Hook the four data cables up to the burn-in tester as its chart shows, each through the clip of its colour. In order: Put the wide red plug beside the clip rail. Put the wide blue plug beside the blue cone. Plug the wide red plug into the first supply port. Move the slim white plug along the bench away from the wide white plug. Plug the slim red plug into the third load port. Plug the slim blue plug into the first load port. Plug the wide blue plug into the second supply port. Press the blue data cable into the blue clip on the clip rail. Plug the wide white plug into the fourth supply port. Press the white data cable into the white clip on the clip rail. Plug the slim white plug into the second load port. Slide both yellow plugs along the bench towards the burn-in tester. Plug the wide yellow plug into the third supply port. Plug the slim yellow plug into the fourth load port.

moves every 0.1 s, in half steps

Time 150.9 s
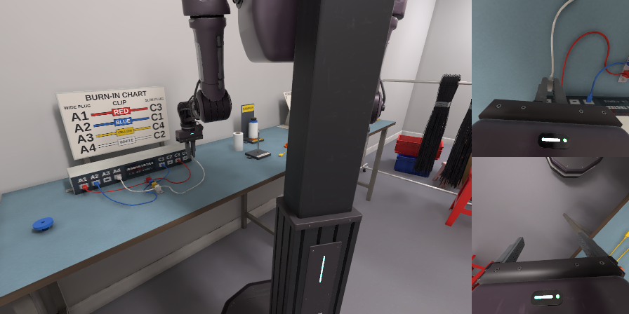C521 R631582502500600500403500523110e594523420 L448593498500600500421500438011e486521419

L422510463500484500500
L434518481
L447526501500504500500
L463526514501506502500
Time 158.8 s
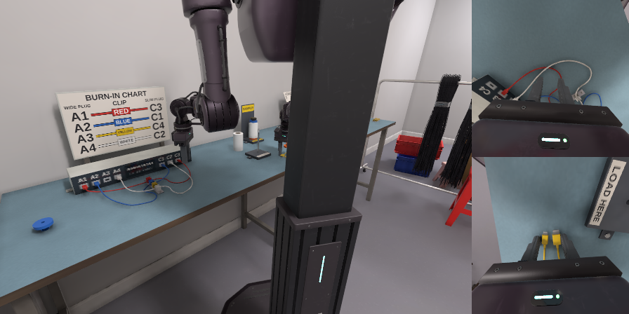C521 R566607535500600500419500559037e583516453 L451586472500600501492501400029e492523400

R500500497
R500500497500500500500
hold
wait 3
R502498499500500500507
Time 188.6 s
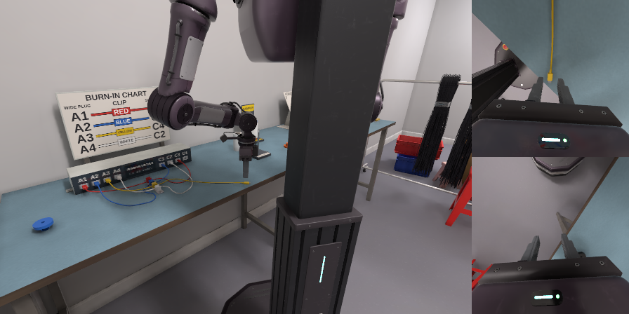C521 R610581512499600500405500530044e595523424 L512598461499600500510500599029e461519398

L497540500
L499532498
L500524497
L500512497
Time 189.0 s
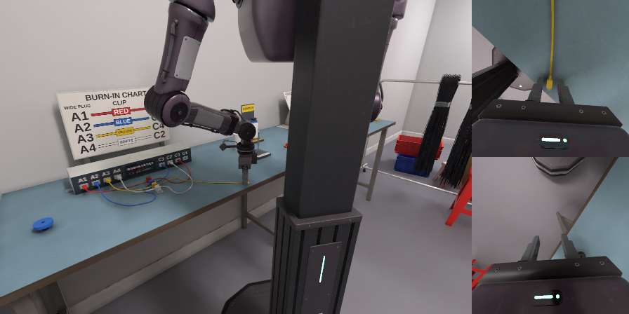C521 R609581512500600500405500530044e595523424 L512607461500600499510500600029e459519402

hold
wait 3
L500498497500500500471
hold
hold
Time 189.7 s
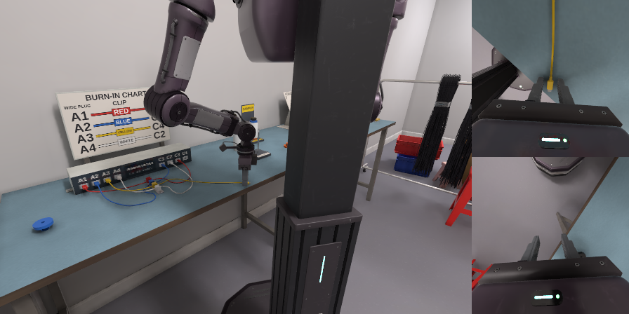C521 R609581512499600500405500530044e595523424 L512607461500600500510500600029e459518402

hold
hold
L500500500
L503488503500498500500
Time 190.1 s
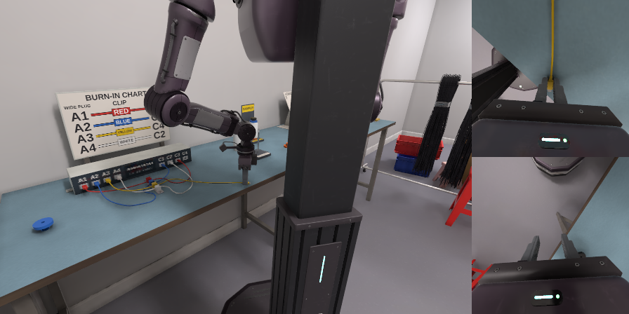C521 R609581512499600500405500530044e595523424 L512607461500600500510500600011e459518402

L503466510500492500500
L497460531501474502500
L482470558501452502500
L474480580500438500500
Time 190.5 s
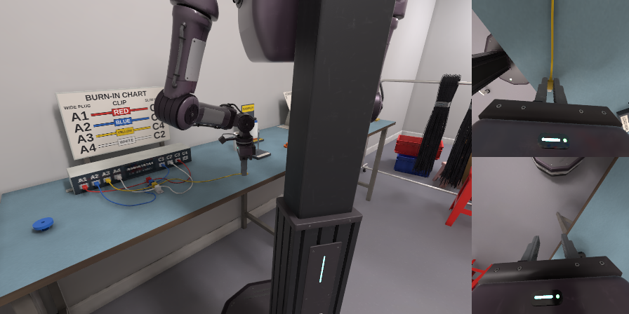C521 R609581512499600500405500530044e595523424 L511600468500600500490500599011e465521401

L469488589500432500500
L468492588501430502500
L464494583501428502500
L458492575501428502500
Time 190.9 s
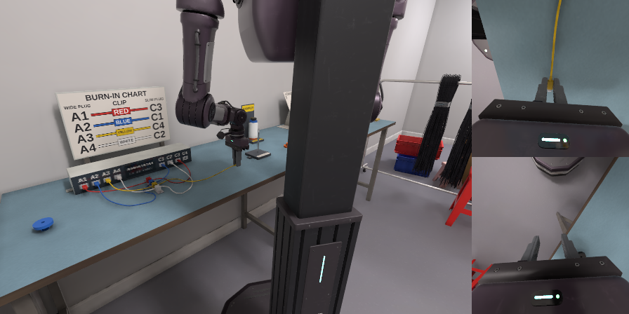C521 R610581512499600500405500530044e595523424 L502598490500600499435500576011e475522409

L450492563501430502500
L444494552503430500500
L439496542502430499500
L435496537500430500500
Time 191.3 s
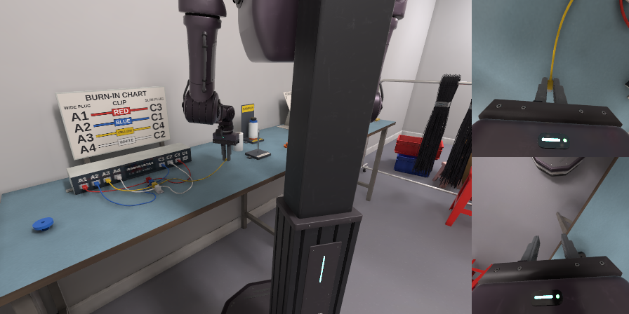C521 R609581512499600500405500530044e595523423 L490598501501600500405501531011e479522415

L434496535501430502500
L433496531501428502500
L428496522501428502500
L421498510501430502500
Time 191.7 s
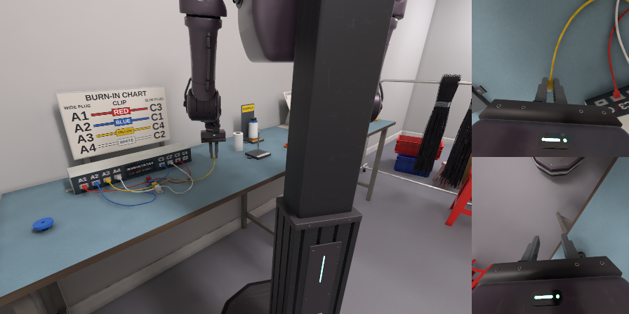C521 R609581512499600500405500530044e595523423 L474597508500600500403500476011e479521420

L414500495500432500500
L411500485500436500500
L413502480500444500500
L423506487501462502500
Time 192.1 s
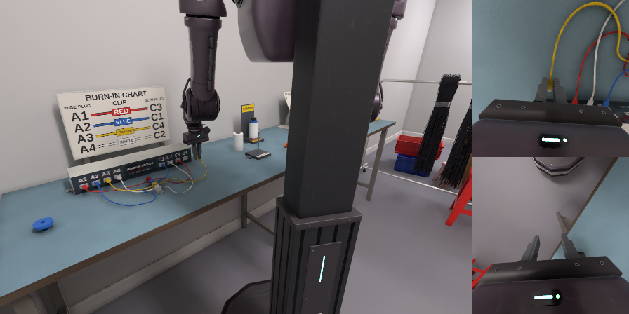C521 R609581512499600500405500530044e595523423 L455598505501600500423501436011e478521420

L440510505
L454512516498502501500
L469510519
L483506514
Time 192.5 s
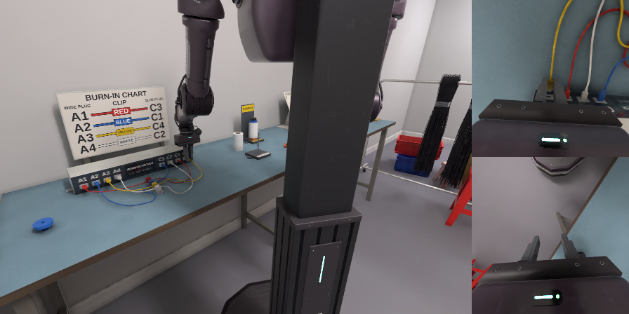C521 R609581512500600500405500530044e595523423 L446601508500600499424500435011e474518426

hold
hold
L502498496
hold
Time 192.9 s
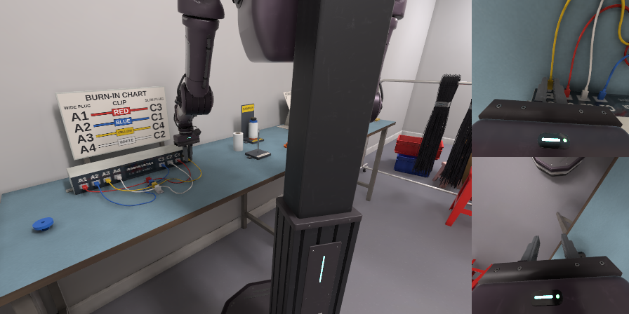C521 R609581512500600500405500530044e595523423 L446601509500600499424500435011e473518427

hold
hold
L498500504503500500500
L495500509
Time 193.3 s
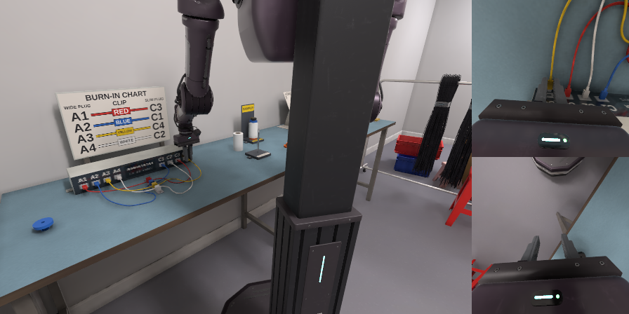C521 R609581512500600500405500530044e595523423 L445601510500600500424500435011e473518427

L493498511
L492498509
L492498509
L491498508501500502500
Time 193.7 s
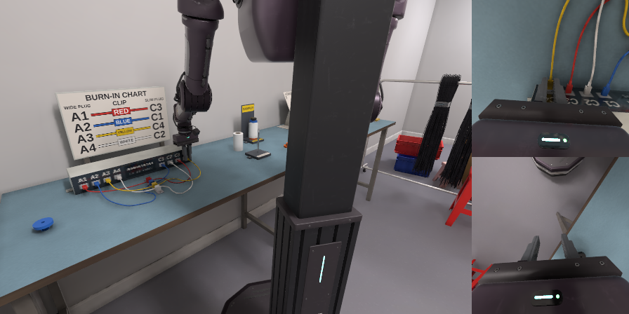C521 R609581512499600500405500530044e595523423 L444601511500600500424500435011e472516430

L489498512504500502500
L486498514505500503500
L482498519
L482498519505500503500
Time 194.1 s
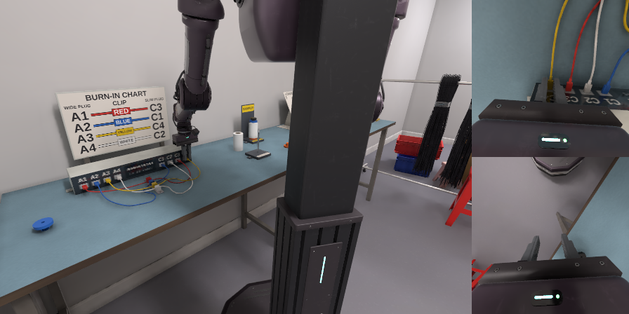C521 R610581511499600500405499530044e595523424 L443601513499600500424500435011e471515432

L485498517
hold
hold
hold
L493498508504500502500
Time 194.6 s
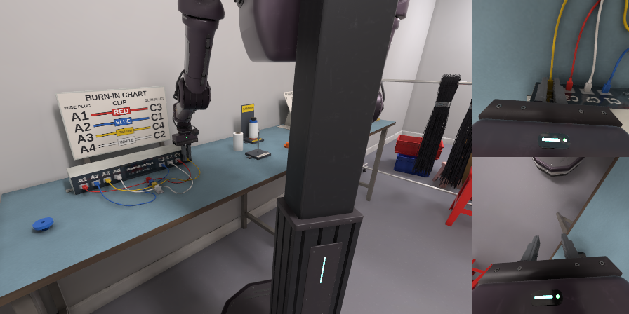C521 R610581511499600500405499530044e595523424 L443601513499600500423500436011e470515433

L498498501503500500500
L503498497502500499500
L505498496
L505498496500500500500
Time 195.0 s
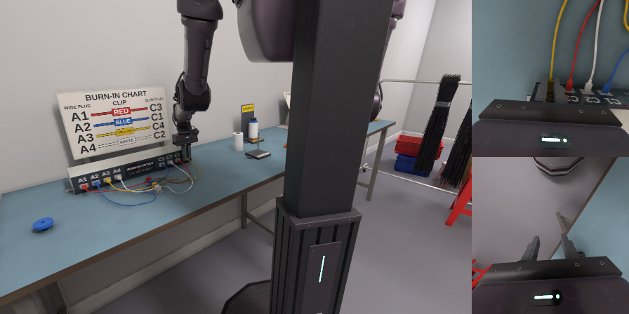C521 R609581512500600500405500530044e595523424 L443601513500600501424500435011e471516431

hold
hold
hold
L505498496500500497518
hold
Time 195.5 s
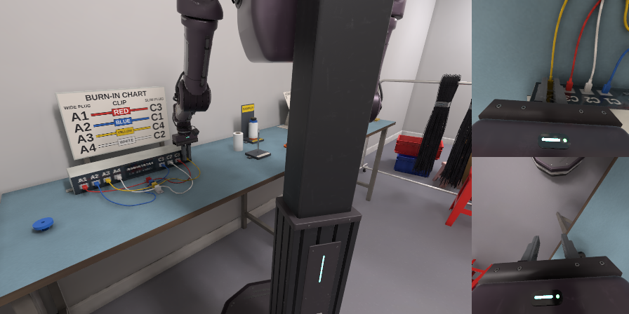C521 R609581512500600500405500530044e595523423 L443601513500600501424500435011e471516431

hold
hold
hold
L502498496
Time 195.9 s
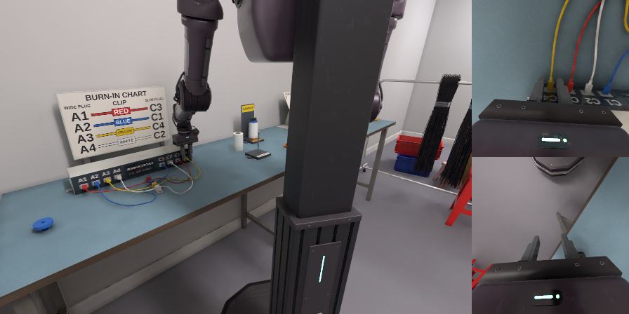C521 R609581512500600500405500530044e595523423 L443601512500600501424501435029e471516431

hold
hold
hold
Le481494505
Le469490507
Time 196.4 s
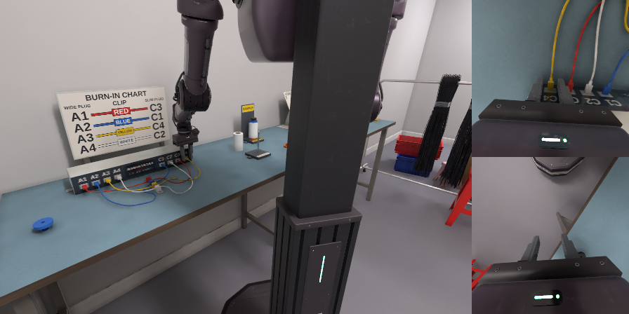C521 R609581512500600500405500530044e595524423 L443601512500600501424501435029e470516431

Le469488509
L500498497500500500500e470486511
L502498499e470484514
Le470482517
